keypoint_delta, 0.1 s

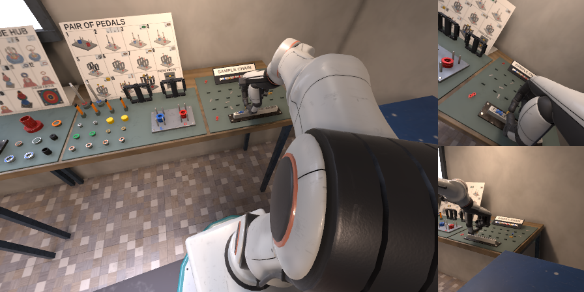R 107 470 566, -6 100 2, -22 -4 98, 0, tips 24 54 155, 27 77 157, 9 61 99, -13 57 88, -29 55 80. Base. Camera 510, -1 78 62, 100 1 0

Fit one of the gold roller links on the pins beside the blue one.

R499506498t501505498i500497498m500500500r500500500l501500500 B500500500
